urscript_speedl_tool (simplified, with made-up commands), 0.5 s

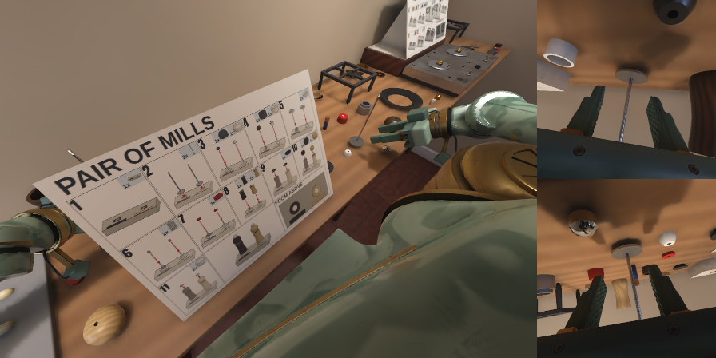R 324 361 435, -59 64 50, -65 -1 -76, 50. L -364 368 217, -12 64 76, -99 0 -16, 50. Base. Head -39 53. Camera 426, 0 80 60, 100 0 0

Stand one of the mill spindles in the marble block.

right: speedl(in_tool([-0.016, 0.015, 0.035, 0.25, 0.01, 0.21]), a=5)
right: rq_move(204)
left: speedl(in_tool([0.000, 0.000, 0.000, 0.00, 0.00, 0.00]), a=5)
left: rq_move(139)
set_base([0.000, 0.000, 0.000])
set_head([0.00, 0.00])
